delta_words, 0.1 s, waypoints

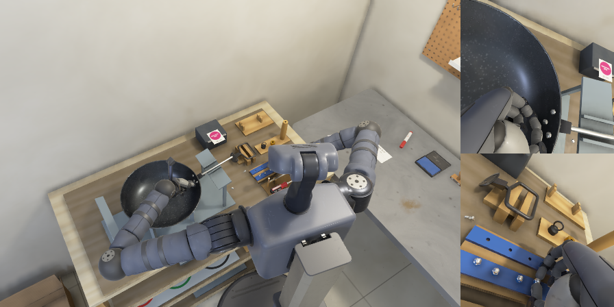R 242 1453 1068, 0 100 0, -36 0 93, 0, tips 18 37 106, 19 58 107, 7 44 68, -10 41 60, -21 41 55. L -127 1295 868, 76 54 35, 65 -58 -50, 0, tips 17 -39 106, 19 -51 108, 6 -44 68, -10 -41 60, -21 -40 55. Base. Camera 1478, 1 78 62, 100 -2 0

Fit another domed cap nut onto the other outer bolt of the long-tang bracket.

R away 2 open 1t500500499i500499500m500500500r500500500l500499500 L down 1 away 1t501498499i500501499m500500499r500500499l501500500 B500500500
